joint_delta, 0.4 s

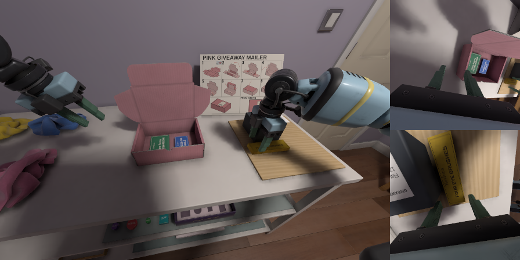R joints 130 53 -89 101 -86 95 -40, 533 -294 54, -1 0 -100, -100 3 1, 63. L joints 137 50 -81 95 101 -84 50, 589 233 175, 25 -30 -92, 2 -95 32, 45. Torso joints 283. Base. Head -9 40. Camera 235 -14 393, 75 -12 -64, -16 -99 0

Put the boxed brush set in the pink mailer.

R486506469506485457503496 L503500501499501498500500 T498 B500500500 E501500
